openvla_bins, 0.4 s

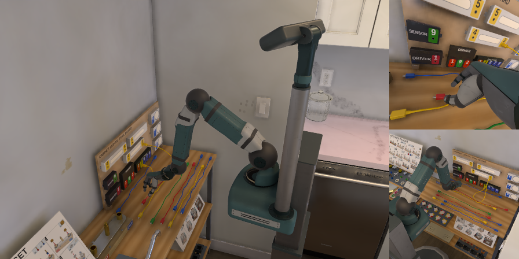R -233 307 1630, -38 90 21, -61 -42 67, 15, tips 15 26 124, 15 68 125, 6 43 74. Camera 1940, 0 -89 -47

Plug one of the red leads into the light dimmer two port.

126 141 130 122 130 134 39 128 128 128 128 128 128 128 128 128
